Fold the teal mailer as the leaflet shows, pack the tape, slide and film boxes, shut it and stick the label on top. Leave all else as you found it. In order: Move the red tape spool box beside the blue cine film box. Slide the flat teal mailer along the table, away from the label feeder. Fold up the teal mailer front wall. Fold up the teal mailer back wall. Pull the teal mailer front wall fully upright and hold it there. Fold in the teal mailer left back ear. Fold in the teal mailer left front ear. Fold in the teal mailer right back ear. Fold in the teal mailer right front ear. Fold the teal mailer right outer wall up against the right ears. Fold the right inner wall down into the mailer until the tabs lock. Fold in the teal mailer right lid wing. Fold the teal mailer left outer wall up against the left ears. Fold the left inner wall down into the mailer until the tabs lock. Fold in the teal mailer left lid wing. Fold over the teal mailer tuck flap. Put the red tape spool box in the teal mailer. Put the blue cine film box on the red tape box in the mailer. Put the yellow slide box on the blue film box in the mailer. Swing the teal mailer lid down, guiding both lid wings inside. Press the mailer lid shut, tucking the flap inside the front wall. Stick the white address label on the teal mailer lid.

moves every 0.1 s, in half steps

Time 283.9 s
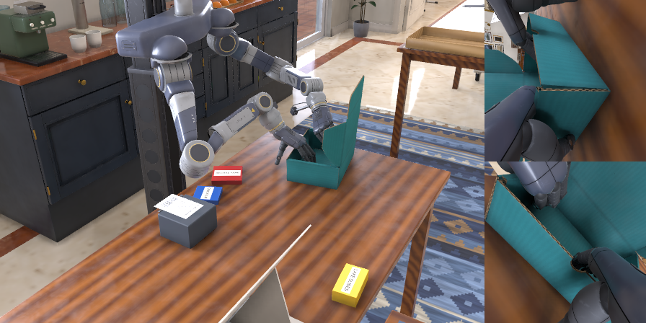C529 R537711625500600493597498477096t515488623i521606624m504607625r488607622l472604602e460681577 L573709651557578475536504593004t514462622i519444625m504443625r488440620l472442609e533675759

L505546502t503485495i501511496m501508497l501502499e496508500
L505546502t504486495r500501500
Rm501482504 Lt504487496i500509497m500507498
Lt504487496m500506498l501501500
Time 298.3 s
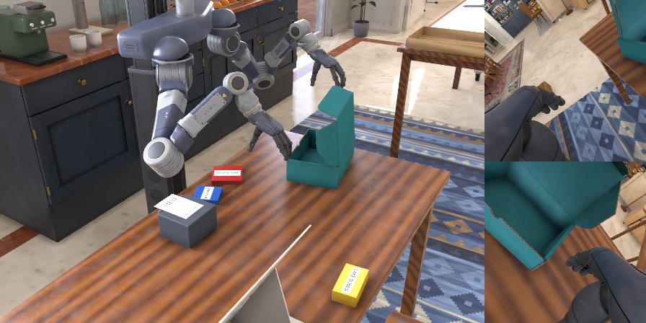C529 R514685596492600496596507474096t515488623i521606624m504606625r488607622l472604602e437674569 L575675716507600494419509557096t515512623i521395625m504394625r488393622l472397602e515684773

R496500502 L495500502
hold
R496502502 L496500500
hold
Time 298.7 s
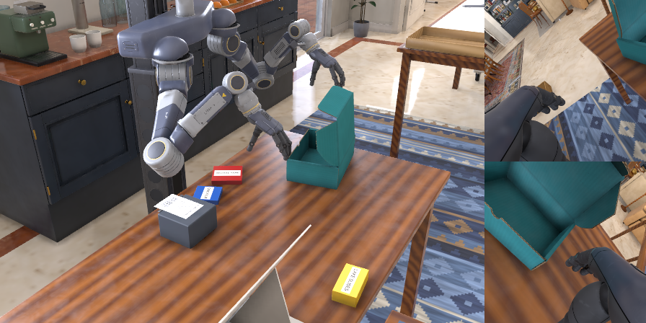C529 R513684597492600496596507474096t515488623i521606624m504606625r488607622l472604602e437674569 L574675716507600494419509557096t515512623i521395625m504394625r488393622l472397602e515684773

hold
hold
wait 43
B499497503
B495488510
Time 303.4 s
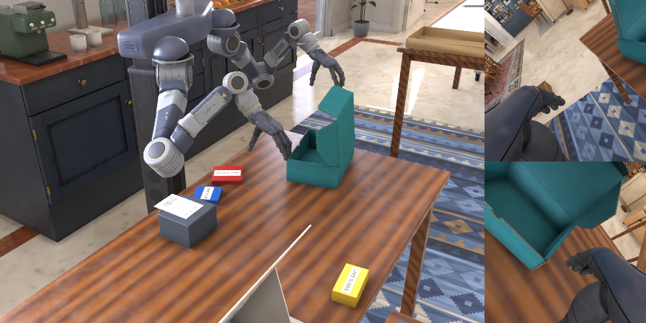C529 R514684597492600496597507475096t515488623i521606624m504606625r488607622l472604602e437674569 L574675717507600494418509557096t515512623i521395625m504394625r488393622l472397602e514684773

B490477520
L494498496 B486465529
B483456537
B481448544
